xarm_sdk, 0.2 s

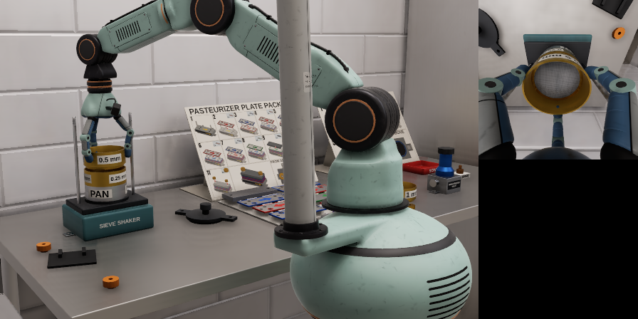R 577 284 192, -1 0 -100, 50 86 -1, 94, tips 0 -57 147, 46 27 147, -48 27 147. Base. Camera -771 842 460, 80 -57 -20, -59 -81 0
arm.set_servo_cartesian([576.6, 283.5, 192.4, -179.5, -0.4, 149.8])
arm.set_gripper_position(564)
arm.move_thumb(0.0, -57.1, 146.6)
arm.move_index(45.8, 26.6, 146.5)
arm.move_middle(-48.4, 27.2, 146.5)
base.move(0.0, 0.0, 0.0)

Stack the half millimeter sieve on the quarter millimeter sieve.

arm.set_servo_cartesian([576.0, 283.4, 183.0, -179.7, -0.2, 149.7])
arm.set_gripper_position(473)
arm.move_thumb(-2.0, -33.1, 144.1)
arm.move_index(14.8, 14.6, 139.5)
arm.move_middle(-11.4, 5.2, 136.5)
base.move(-0.1, 0.0, 0.0)
